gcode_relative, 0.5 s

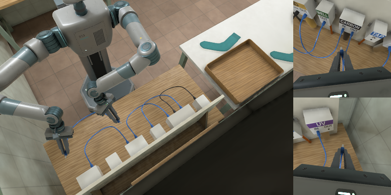R 642 -439 256, 48 -27 -84, -41 -91 6, 14. L 621 -111 256, 51 14 -85, 51 -84 17, 14. Base. Camera 986 -157 1396, -32 22 -92, 51 86 3

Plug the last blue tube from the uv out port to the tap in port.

T1 G91 G1 X57.8 Y10.3 Z-26.3 A-0.4 B0.8 C16.7 S0.0
T2 G91 G1 X63.6 Y-73.7 Z-28.3 A-1.5 B-2.2 C-16.3 S0.0
